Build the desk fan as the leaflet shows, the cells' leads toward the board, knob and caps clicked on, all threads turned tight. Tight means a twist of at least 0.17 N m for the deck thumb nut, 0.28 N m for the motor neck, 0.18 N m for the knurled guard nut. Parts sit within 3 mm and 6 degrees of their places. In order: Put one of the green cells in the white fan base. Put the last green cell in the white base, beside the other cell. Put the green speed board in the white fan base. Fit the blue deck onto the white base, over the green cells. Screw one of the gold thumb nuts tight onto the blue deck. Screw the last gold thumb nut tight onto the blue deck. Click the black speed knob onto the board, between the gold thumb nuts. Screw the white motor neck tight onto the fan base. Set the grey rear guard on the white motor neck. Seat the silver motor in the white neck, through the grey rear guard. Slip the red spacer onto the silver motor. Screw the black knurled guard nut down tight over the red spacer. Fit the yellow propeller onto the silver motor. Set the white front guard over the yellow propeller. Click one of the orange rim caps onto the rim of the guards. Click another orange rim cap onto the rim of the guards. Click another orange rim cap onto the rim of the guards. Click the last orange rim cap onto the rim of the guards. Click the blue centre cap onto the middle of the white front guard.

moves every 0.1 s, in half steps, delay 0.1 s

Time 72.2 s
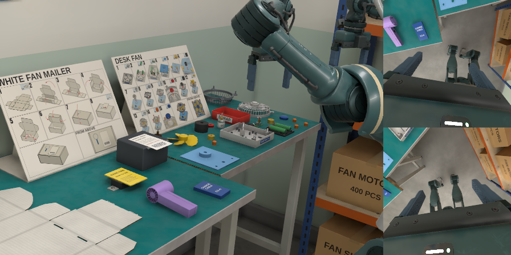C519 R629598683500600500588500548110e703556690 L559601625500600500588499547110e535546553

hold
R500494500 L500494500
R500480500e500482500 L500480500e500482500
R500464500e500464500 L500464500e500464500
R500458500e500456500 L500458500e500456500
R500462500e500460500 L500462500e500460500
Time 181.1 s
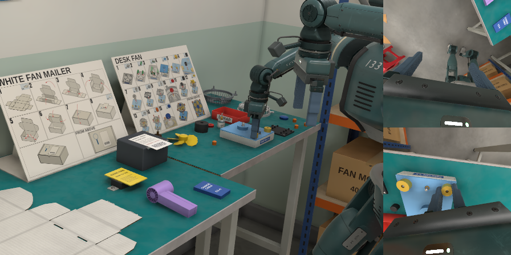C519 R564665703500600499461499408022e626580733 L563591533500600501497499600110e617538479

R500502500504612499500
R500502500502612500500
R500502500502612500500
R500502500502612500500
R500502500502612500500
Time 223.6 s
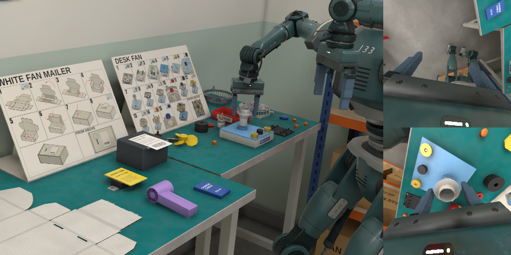C519 R556652723501600500404501472064e603576777 L585591566500600500473499596110e650537527

R500500500498386500500
R500500500498386500500
R500500500500386500500
R500500500500386500500
R500500500500386498500
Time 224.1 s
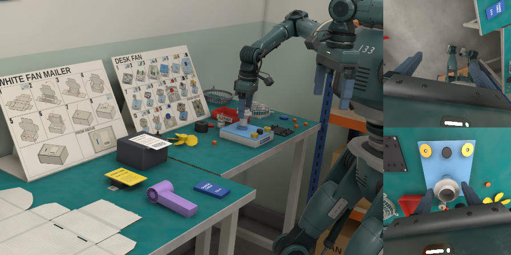C519 R556653723500600500469500405064e603575777 L585591566500600500473499596110e650537527

R500500500500386498500
R500500500498386498500
R500500500498386500500
R500500502498386500500e504504501
R500500500500386500500
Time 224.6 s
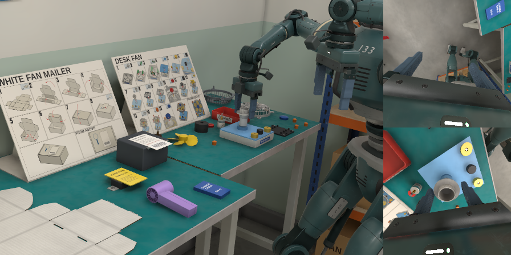C519 R556653723500600500569500427064e603574777 L585591566500600500473499596110e650537527

R498500500500386500500
R500500500500388498500
R500500500500386498500
R500500500500386498500
R500500500498386498500
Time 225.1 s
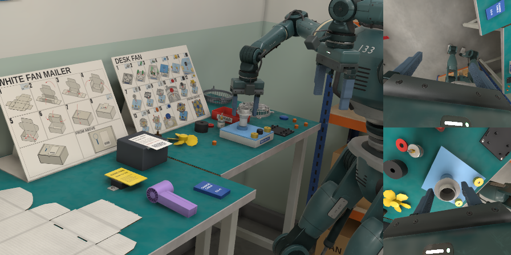C519 R556653723500600500597500526064e603575777 L585591566500600500473499596110e650537527

R500500500498386498500
R500500500500386500500
R500500500500388500500
R500500500500388498500
R500500500500386498500e503504503
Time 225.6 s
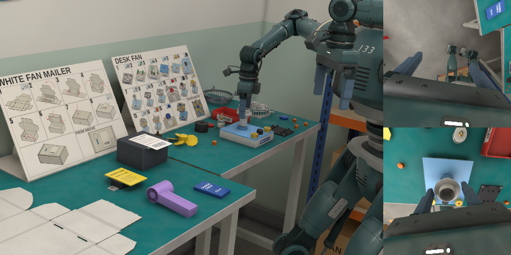C519 R556653723500600500523500597064e603574777 L585591566500600500473499596110e650537527

R500500500498386500500
R500500500498412500460
R500500500500458500460
R500500500500490500460
R500500500500500500460
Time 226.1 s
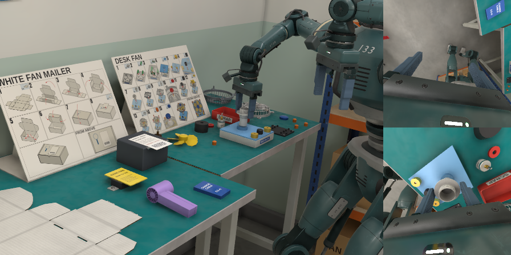C519 R556653723500600500444500583056e603574777 L585591566500600500473499596110e650537527

R500500500500500500490
R500500500500500500490
R500500500500526500490
R500500500502572500500
R500500500502604500500
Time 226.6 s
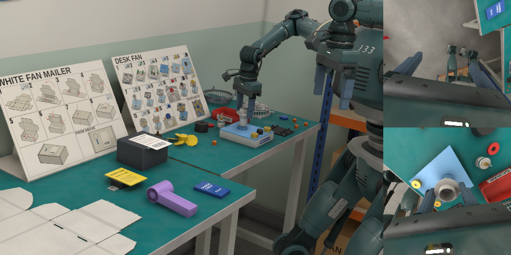C519 R556653723500600500456500590055e603574777 L585591566500600500473499596110e650537527

R500500500502612500500
R500500500502614502500
R500500500502614502500
R500500500502614502500
R500500500502612500500
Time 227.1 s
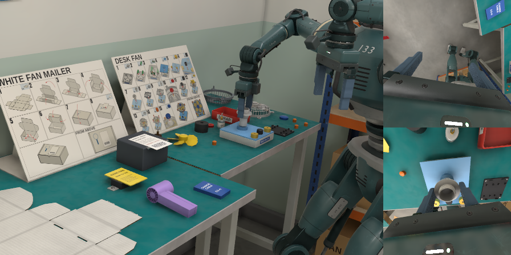C519 R556653723500600499557500582055e603574777 L585591566500600500473500596110e650537527

R500500500502614500500e500510502
R500500498502614500500
R500500498502614500500
R500500498502614500500
R500500498500614500500
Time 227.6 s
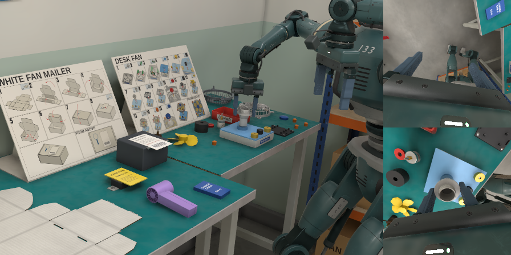C519 R556653723500600500599500488055e604575777 L585591566500600500473499596110e650537527

R500500498500612500500
R500500498500614500500
R500500498500614502500
R500500498500614502500
R500500498502614502500
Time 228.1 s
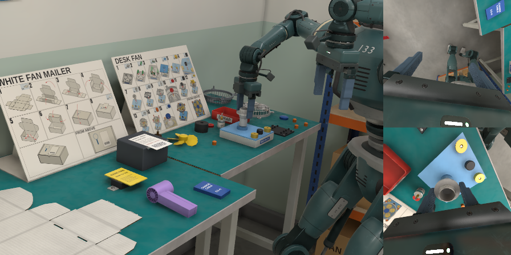C519 R556653723501600500537499407055e603575777 L585591566500600500473500596110e650537527

R500500500502614502500
R500500500502614502500
R500500500504614501500
R500500500502614500500e500510502
R500500500502614500500
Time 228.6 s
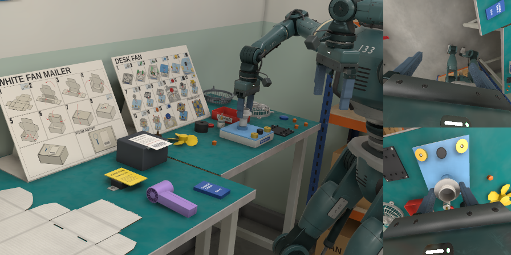C519 R556653723500600499436499423055e604574777 L585591566500600500473499596110e650537527

R500500500502616500500
R500500500502614500500
R500500500502612498500
R500500500502588498500
R500500500500544498500
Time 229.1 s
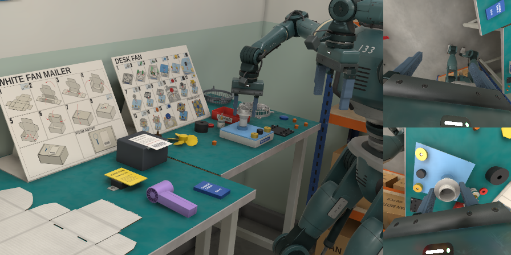C519 R556653723500600500402500517055e604575777 L585591566500600500473499596110e650537527

hold
hold
R500500500500500498510
R500500500500500498509
hold
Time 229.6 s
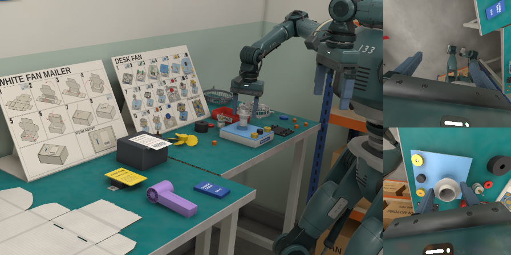C519 R556653723500600500404500528064e604575777 L585591566500600500473499596110e650537527

hold
R500500500500492500500
R500500500500452500500
R502500500500410500500
R502500500500390498500
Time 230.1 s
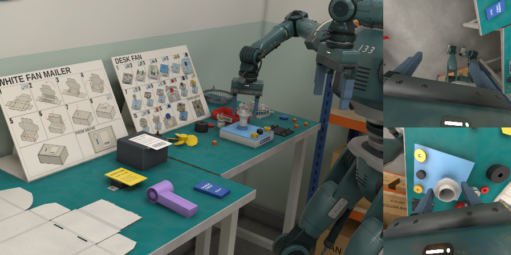C519 R556653723500600500400500493064e603575777 L585591566500600500473499596110e650537527

R500500500500386498500
R500500500498386498500
R500500500498386500500
R500500500500386500500
R500500500500386500500e500506500
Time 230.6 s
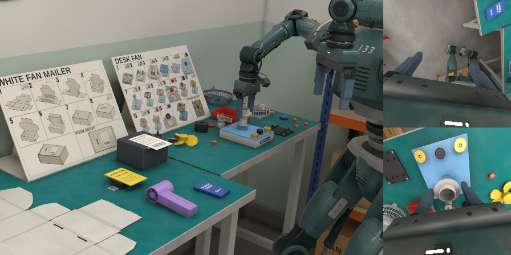C519 R556653723500600500449500414064e603575777 L585591566500600500473499596110e650537527

R500500500498386498500
R500500500498386498500
R500500500500386500500
R500500500500388500500
R500500500500388498500
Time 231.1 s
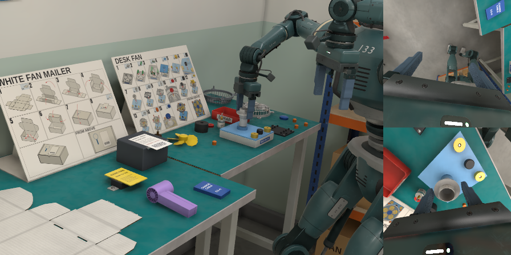C519 R556653723500600500552500414064e603575777 L585591566500600500473499596110e650537527

R500500500498386498500
R500500500498386500500
R500500500500386500500
R500500500500386498500
R500500500498386498500e505506503
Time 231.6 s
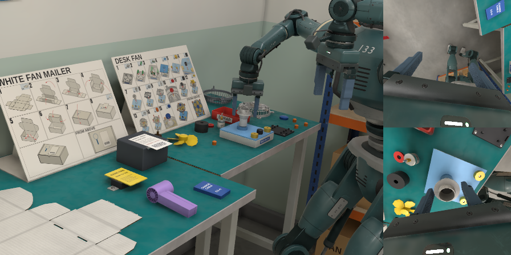C519 R556653723500600500600500505064e603574777 L585591566500600500473499596110e650537527

R500500500498386498500
R498500500500386500500
R500502500500386500500
R500500498500386500500
R500498500500388498500
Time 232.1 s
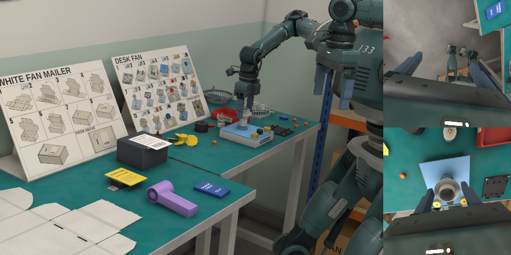C519 R556653723500600500543500590064e603575777 L585591566500600500473499596110e650537527

R500500500500388498500
R500500500498386498500
R500500500498394498460
R500500500500434500460
R500500500500476502460
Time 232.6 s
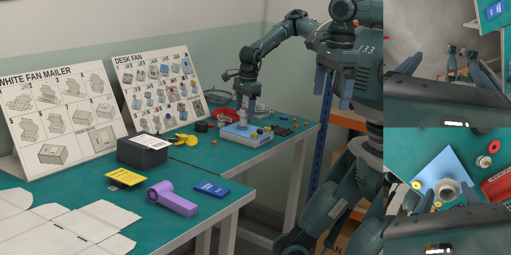C519 R556653723501600500445500583055e603574777 L585591566500600500473499596110e650537527

R500500500500496500460
R500500500500508500490
R500500500500548500490
R500500500500592500490
R500500500502612500500
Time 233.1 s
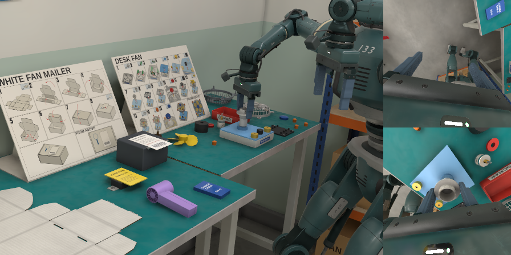C519 R556653723500600500465500594054e603574777 L585591566500600500473499596110e650537527

R500500500502614502500
R500500500502614502500e502506502
R500500500502614502500
R502500500502612500500
R502500500502614500500
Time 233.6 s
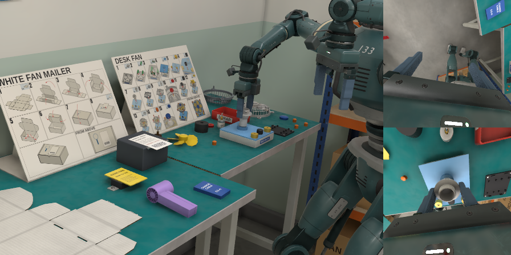C519 R556653723500600499566501575054e604575777 L585591566500600500473499596110e650537527

R500500498504614499500
R500500498502614500500
R502500500502614500500
R500500498502614500500
R500500498502614500500
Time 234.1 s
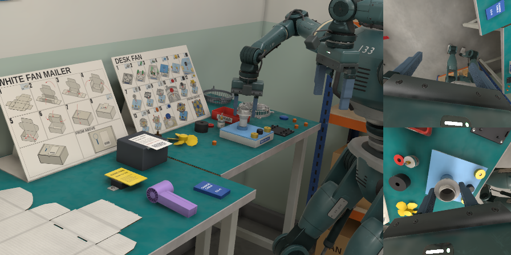C519 R556653723500600500598500478054e604574777 L585591566500600500473500596110e650537527

R500500498500614500500
R500500498500614500500
R500500498500614500500e503508503
R500500498500614502500
R500500498500614502500
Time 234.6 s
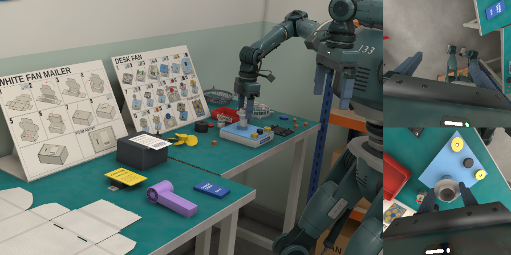C519 R556653723501600500527500404054e603575777 L585591566500600500473500596110e650537527

R500500500502614502500
R500500500502614502500
R500500500502614502500
R500500500502612500500
R500500500502612500500
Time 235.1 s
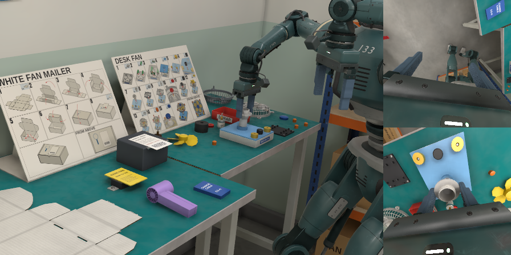C519 R556653723500600499428499431054e604575777 L585591566500600500473499596110e650537527

R500500500502614500500
R500500500502614500500
R500500500502606498500
R500500500502566498500
R502500500502524498500
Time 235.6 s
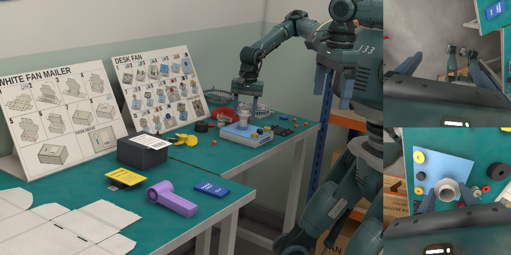C519 R556653723500600500403500523054e603575777 L585591566500600500473499596110e650537527

hold
R502500500500500498500
hold
R500500500500500498510
hold
R500500500
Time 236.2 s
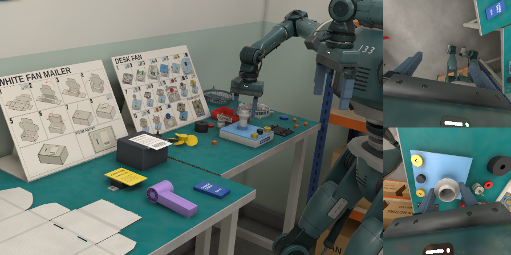C519 R556653723500600500404500528058e603575777 L585591566500600500473499596110e650537527

hold
R500500500500492500500
R500500500500452500500
R500500500500410500500
R500500500498392498500e502504502
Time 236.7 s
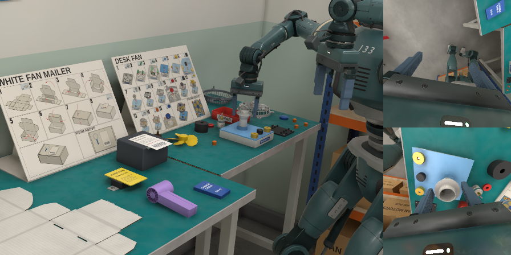C519 R556653723500600500401500513064e603575777 L585591566500600500473499596110e650537527

R500500500498388498500
R500500500500386500500
R500500500500388500500
R500500500500386498500
R500500500500388498500
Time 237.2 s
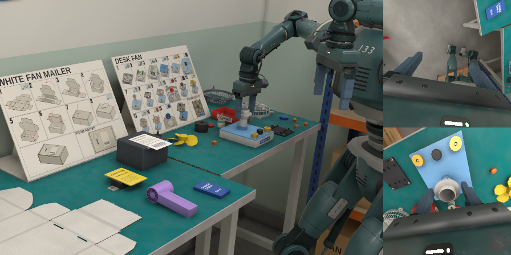C519 R556653723500600500448500414064e603575777 L585591566500600500473499596110e650537527

R500500500498388500500
R500498500498386500500
R500498500500388500500
R500500500500388498500e500506502
R500502500498388498500
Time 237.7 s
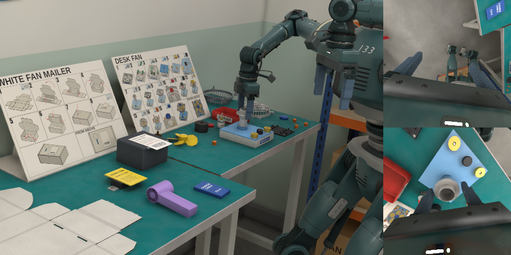C519 R556653723500600500541500409064e603575777 L585591566500600500473499596110e650537527

R500500500498388498500
R500500502500386500500
R500500500500394500460
R500500500500434500460
R500500500500476500460
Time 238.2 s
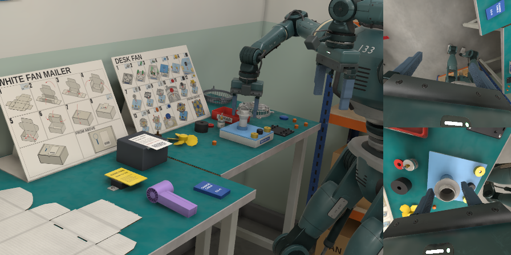C519 R556653723500600500600500496057e603575777 L585591566500600500473499596110e650537527

R500500500500498500490
R500500500500508500490
R500500500500546500490
R500500500500588500500
R500500500500608500500
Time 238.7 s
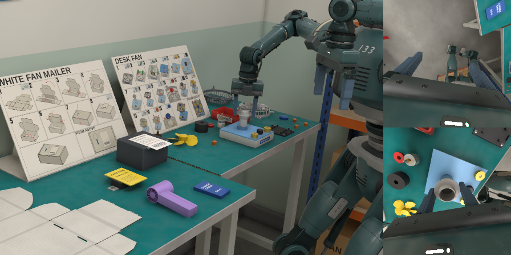C519 R556653723500600500599500486055e603575777 L585591566500600500473499596110e650537527

R500500500500610502500
R500500500500610502500
R500500500502608502500
R500500500502608502500e500508500
R500500500502608502500
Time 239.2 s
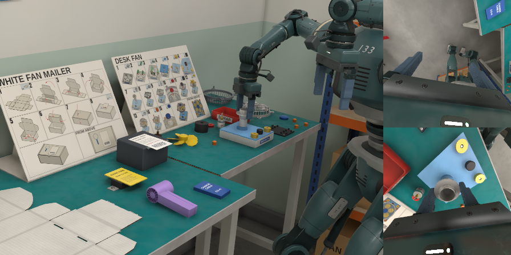C519 R556653723501600499539499408055e603574777 L585591566500600500473499596110e650537527

R500500500502610502500
R500500500504610499500
R500502500504610499500
R500502500504604499500
R500504500502576500500
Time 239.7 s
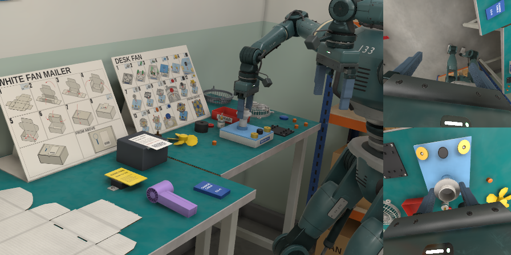C519 R556653723500600499433499426055e604575777 L585591566500600500473499596110e650537527

R502504500502548498500
R500504500502534498500
R500504500502532498500
R500504500502532498500
R500504500502532498500
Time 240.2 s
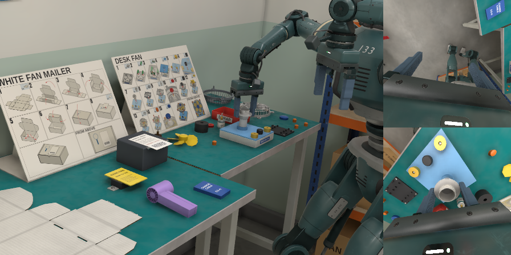C519 R556653723499600500409499458055e604575777 L586591566500600500473499596110e650537527

R500504500502532498500
R500504500502530498500
R500504500502520498500
hold
hold
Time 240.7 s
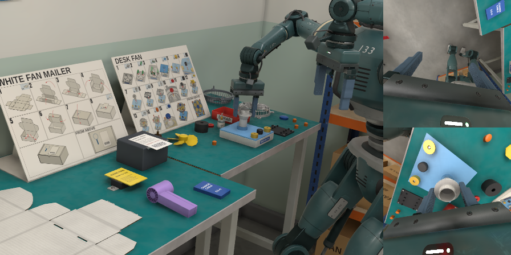C519 R556653723499600500402499482055e603575777 L586591566500600500473499596110e650537527

R500502500
R500500500500502498510
R502500500500502498509
hold
R500500500
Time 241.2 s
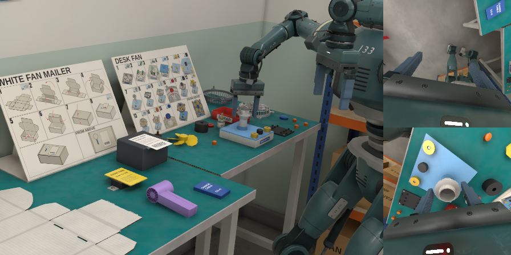C519 R556654723500600500401500483064e603575777 L585591566500600500473499596110e650537527

R498498500
R500484500
R498468502
R494454520500508500500e526492505
R486448546500516500460
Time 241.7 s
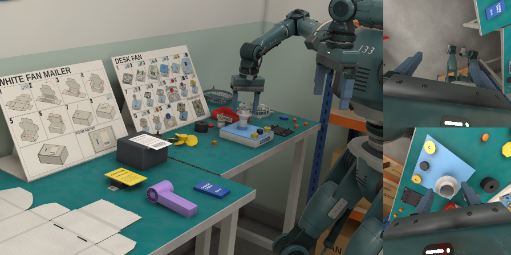C519 R556649724500600500401500484064e604574777 L585591566500600500473499596110e650537527

R475464579500518500460
R466488606500518498462
R465504618500520498500
R470512621500522500500
R476516622500526502500
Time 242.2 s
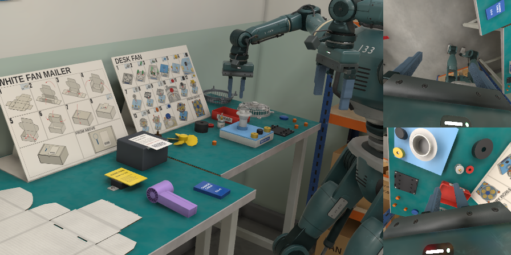C519 R548643749501600500400501502026e614569778 L585591566500600500473499596110e650537527

R484520622502530502500e508502500
R494524622502536500500
R503526622502540500500
R511528623502540502500
R518528619502536502500
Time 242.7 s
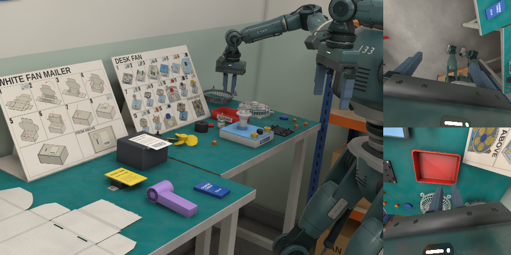C519 R546650786500600500407501537020e616569778 L585591566500600501473499596110e650537527

R525526620502530500500
R526524617500524500500
R522522608500516500500
R519520596502510500500
R512514571
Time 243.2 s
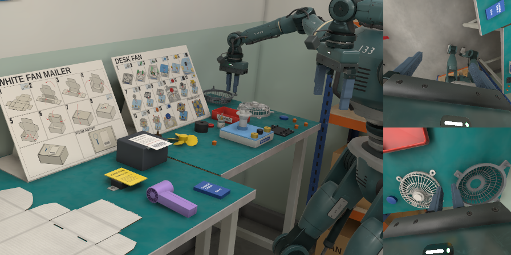C519 R551656814501600499416501555020e611572778 L585591566500600501473499596110e650537527

R506508546502502502500
R502504520
R501502506
hold
hold
R498518500
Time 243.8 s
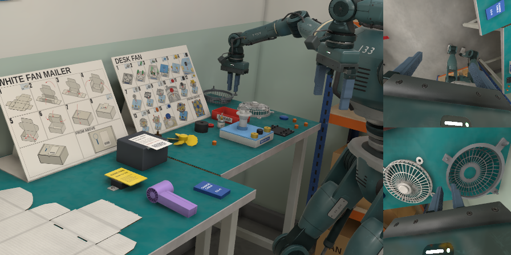C519 R553658823500600500417500556020e606575778 L585591566500600500473499596110e650537527

R496536501
R496540499500498498500
R496534499
R498518500
hold
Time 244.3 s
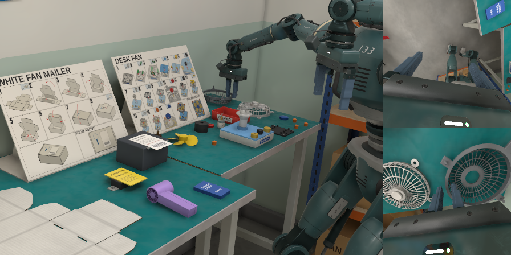C519 R552666823501600500417501556020e602579777 L585591566500600500473499596110e650537527

hold
R500500500500500502480
hold
R502500500500500500500
hold
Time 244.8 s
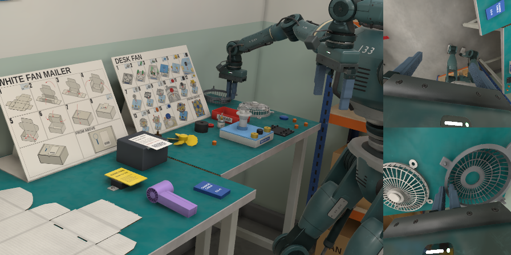C519 R552666823500600500417500556007e602579777 L585591566500600500473499596110e650537527

hold
hold
R500488500
R500472500500498500500
R500442498500484500500
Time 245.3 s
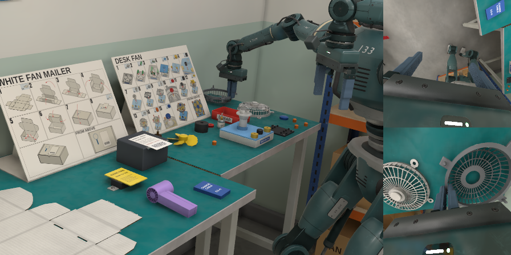C519 R552663823500600500417500555006e603578777 L585591566500600500473500596110e650537527

R497412497498466500500e540482505
R496392493498456500500
R495386489498450500500
R494384481500442498500
R490386472500436498500
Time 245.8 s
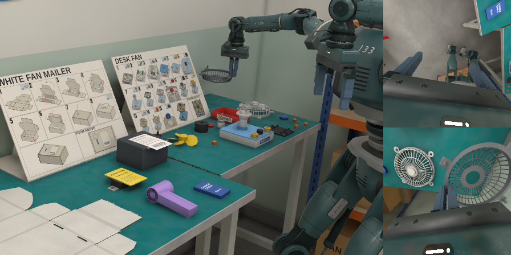C519 R551635820500600500401500515006e613572778 L585591566500600500473500596110e650537527

R484394456500430500500
R477404442498424500500
R473424426498418498500e500498500
R468446411498416498500e494506501
R466462401498416500500
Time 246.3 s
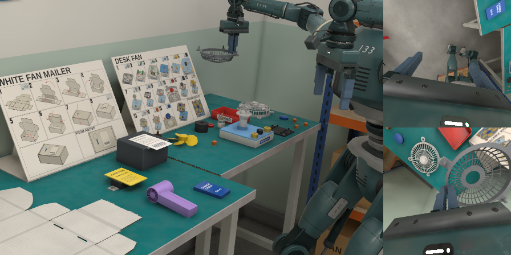C519 R546612806501600501412501453006e615569778 L585591566500600500473500596110e650537527

R471472396498416500500
R477488388498418500500
R482504383498422498500
R486516382496422499500
R488526384496422499500
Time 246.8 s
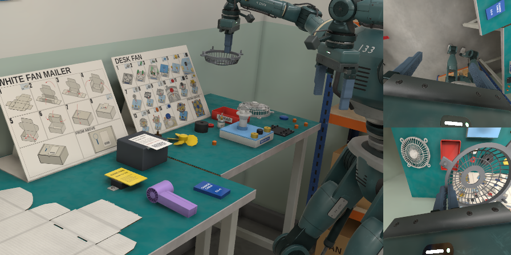C519 R540608776500600501470501405005e613570778 L585591566500600500473500596110e650537527

R493538385498420500500
R496548390498418500500
R500562398498418498500
R504574407498420498500e473520498
R507572421498428498500
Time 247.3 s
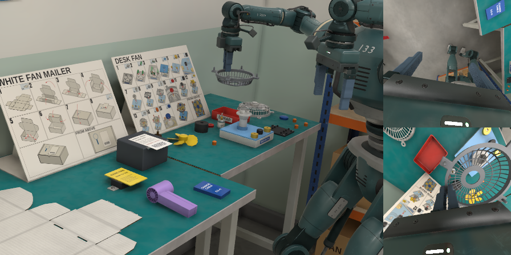C519 R539621747500600501545501411006e608572778 L585591566500600500473500596110e650537527

R506562435498438500500
R506548454498454500500
R504534470498470500500
R501516485498486500500
hold
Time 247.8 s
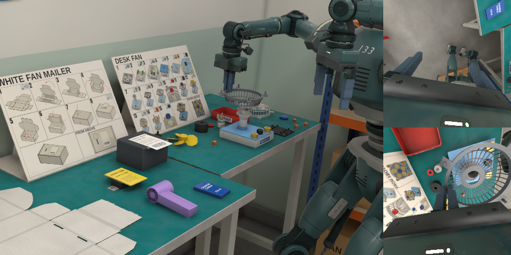C519 R540635733500600500580500440006e602576777 L585591566500600500473499596110e650537527

hold
R500500500
hold
R504502501
R509504502
R511504502
R508504500498502500500
